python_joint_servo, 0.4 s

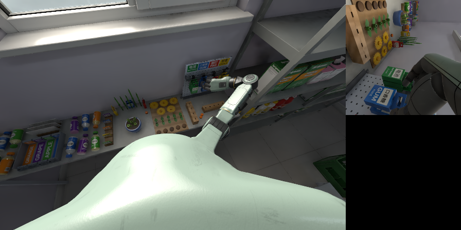R joints 50 45 61 65 -106 -147, 657 -351 1069, 80 11 -59, -13 99 0, 37, tips 20 17 149, 19 95 150, 8 52 90, -14 49 79. Torso joints 716. Base. Camera 95 -10 1679, 50 -7 -87, -14 -99 0
arm.servo_j([0.866, 0.777, 1.059, 1.127, -1.850, -2.567])
arm.gripper.move(0.037)
arm.move_thumb(0.020, 0.017, 0.149)
arm.move_index(0.019, 0.095, 0.150)
arm.move_middle(0.008, 0.052, 0.090)
arm.move_ring(-0.014, 0.049, 0.079)
torso.move(0.716)
base.move(0.000, 0.000, 0.000)

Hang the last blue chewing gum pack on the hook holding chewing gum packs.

arm.servo_j([0.878, 0.770, 1.089, 1.138, -1.873, -2.549])
arm.gripper.move(0.038)
arm.move_thumb(0.019, 0.017, 0.149)
